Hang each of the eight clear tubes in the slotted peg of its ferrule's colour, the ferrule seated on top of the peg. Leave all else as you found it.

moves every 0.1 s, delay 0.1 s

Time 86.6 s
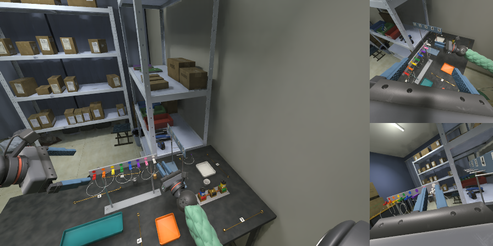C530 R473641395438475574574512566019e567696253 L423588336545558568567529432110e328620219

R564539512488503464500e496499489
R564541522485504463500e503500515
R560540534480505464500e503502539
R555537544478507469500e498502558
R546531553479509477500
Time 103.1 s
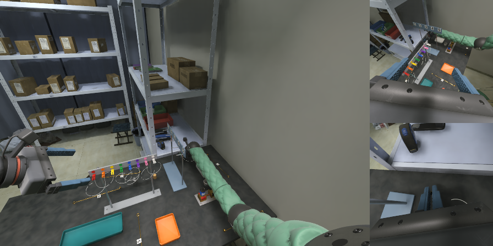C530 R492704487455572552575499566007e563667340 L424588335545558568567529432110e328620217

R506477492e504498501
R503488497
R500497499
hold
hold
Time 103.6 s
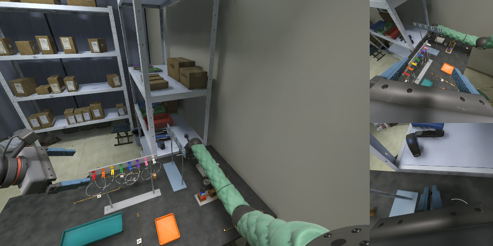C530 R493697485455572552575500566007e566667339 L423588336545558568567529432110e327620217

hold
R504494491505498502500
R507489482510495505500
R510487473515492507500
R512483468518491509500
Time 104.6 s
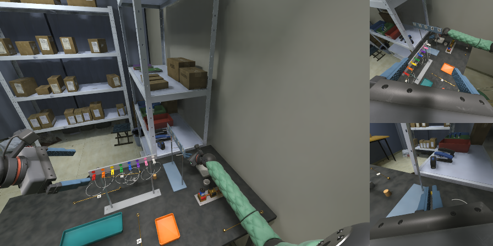C530 R502684461432533566563481575007e589679312 L423588336545558568567529432110e327620217

R515470448523497508500e540501459
R514469443521499508500e533503454
R513468440520499509500e511511445
R511468439517498510500e482522435
R509469438514498512500e458529428
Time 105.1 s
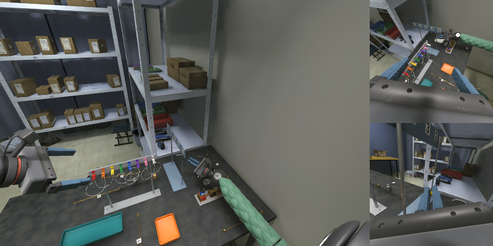C530 R508670433427498569565463567007e607681287 L423588336545558568567529432110e327620218

R504471442509497515500e445528433
R499474448505496518500e444522443
R493477455500494521500
R488481462495493522500
R481483470489493522500
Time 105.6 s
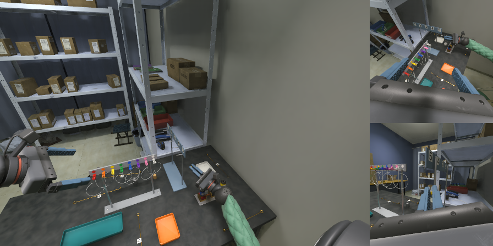C530 R509657408428471563569477569007e587692256 L423588337545558568567529432110e327620219

R474487475484493520500
R468488478482494517500
R463489478481494515500
R459487479482496512500
R456486478484497510500
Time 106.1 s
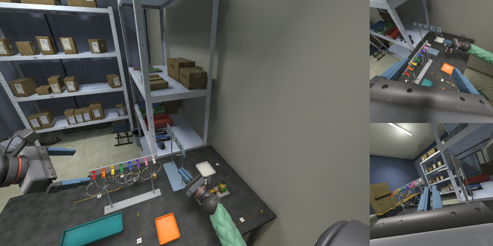C530 R493651396431468565562520576007e585692249 L423588337545558568567529432110e327620219

R454483478488499507500
R453482479492501504500e535487557
R451481482497504500500e524487567
R448483483500507496500e505490568
R447485485503511490500e487494564
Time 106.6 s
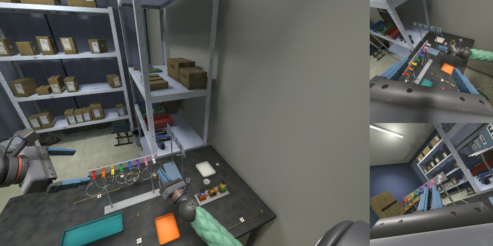C530 R467643386436473571562536570007e601687269 L423588337545558568567529432110e327620219

R448489486504514486500e465502549
R448492486506518482500
R448495487508521480500
R452498489508523480500
R455499491509524482500
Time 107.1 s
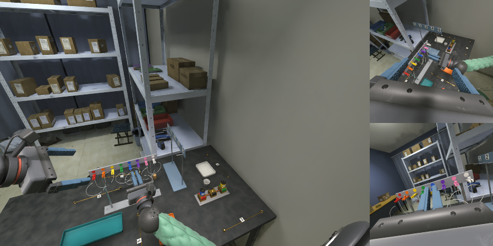C530 R440639379453480586587508549007e582690288 L423588336545558568567529432110e328620218

R460498494510523485500e422508492
R464497498510522488500e430502497
R471497502509518493500
R475498503508513497500
R484498505505507500500
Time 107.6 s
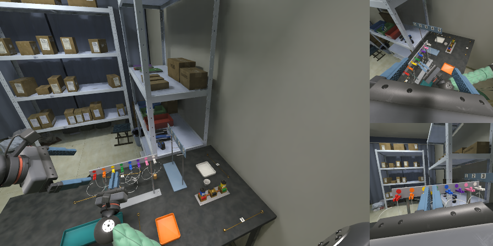C530 R422639378483472595598483512007e547693285 L424588337545558568567529432110e329620219

R492498504502502502500
R499498503
hold
hold
R501499499
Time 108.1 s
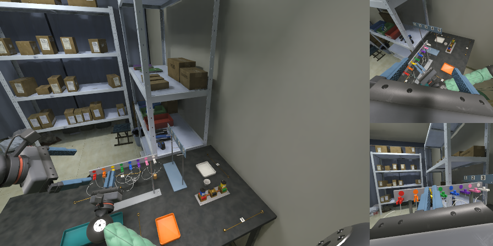C530 R418638379487469594598484508007e539692287 L424588336545558568567529432110e328620219

R500499500
R499499504
R498498509
R497498511
R497499511
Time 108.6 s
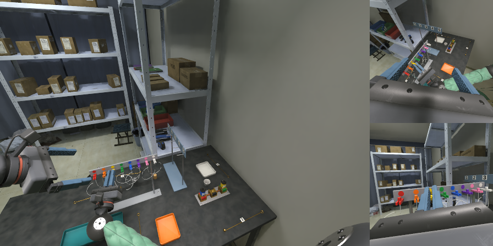C530 R417639381487469594598484508007e538692288 L424588336545558568567529432110e328620219

R498501508
R499501506
R500502503
R501502501500500500512
hold
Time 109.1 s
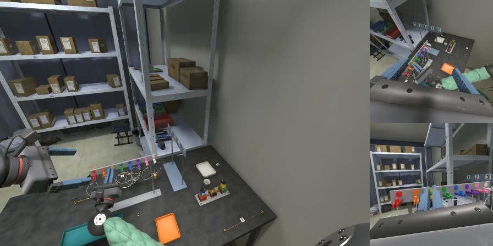C530 R415640385487469594598484509007e536691290 L424588336545558568567529432110e328620219

R502500499
R502499499
hold
hold
hold
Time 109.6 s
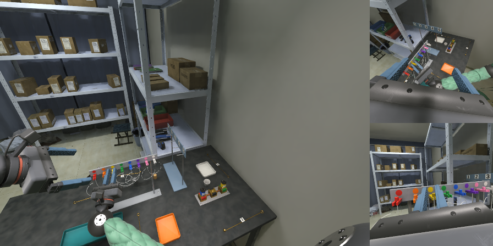C530 R415640385487469594598484509019e537691290 L424588336545558568567529432110e328620219

hold
R503498496
R504498494500500500488
R504498494
hold
hold
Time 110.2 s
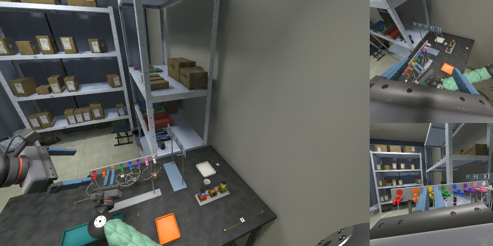C530 R416640383487469594598484509008e537692288 L424588336545558568567529432110e328620219

hold
R500498502501500500497e496497508
R500497503e495497509
R500498504e495497508
R500500503500500500512e494498504
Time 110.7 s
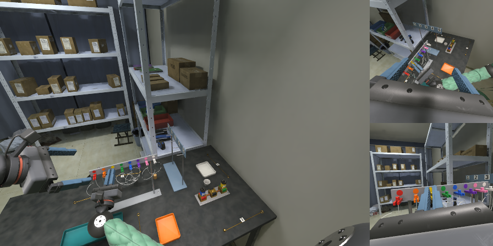C530 R416640384487468594598484508007e537691290 L424588336545558568567529432110e328620219

Re495498504
hold
R502499499
hold
hold
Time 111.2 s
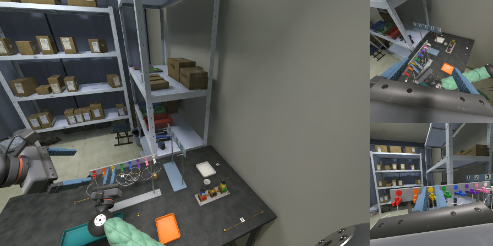C530 R416640385487468594598484508019e537691290 L424588336545558568567529432110e328620219

hold
R503497490499500501500
R505496479
R508495468
R511494461500500500540e507505481
R514493451500500500540e511506476
